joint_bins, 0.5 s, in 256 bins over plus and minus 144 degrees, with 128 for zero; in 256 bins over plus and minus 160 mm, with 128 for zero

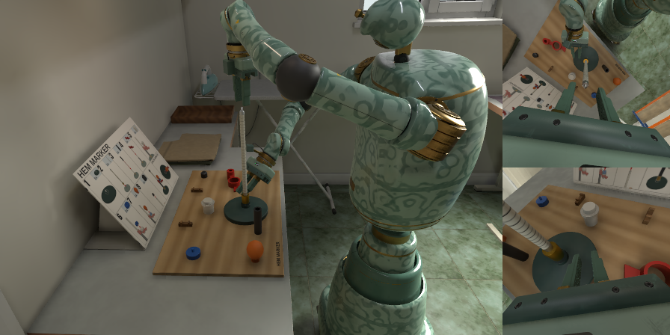R joints 65 39 -92 109 28 -48 -110, 511 -55 56, 60 49 -64, 64 -77 1, 20. L joints 119 5 -83 67 158 -134 146, 493 0 406, -1 -1 -100, -51 86 0, 39. Torso joints 327. Base. Camera 411 940 713, 6 -87 -49, -100 -5 -3

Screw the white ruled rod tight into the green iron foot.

128 128 128 128 128 128 128 46 123 129 128 133 122 132 127 90 128 128 128 128
